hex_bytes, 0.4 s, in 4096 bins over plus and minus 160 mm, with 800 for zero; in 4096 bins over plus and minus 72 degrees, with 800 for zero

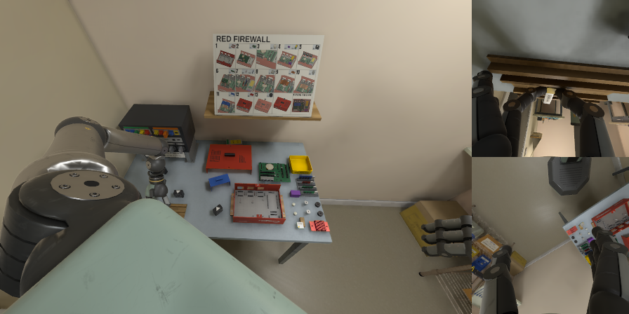R 410 326 45, 0 100 0, -83 0 56, 126, tips 0 -75 145, 23 74 147, 0 74 147, -23 74 147. L -360 772 318, -6 80 -60, 100 3 -6, 12, tips 0 17 144, 23 -93 137, 0 -13 146, -23 -93 137. Base. Camera 1655, 0 76 64, 100 0 0

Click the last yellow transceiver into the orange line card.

8008047FF8008008000008008008008008008008008008008008008007937F877C800800800FFF8008008008007DB7E78008008008007D47E7800800800
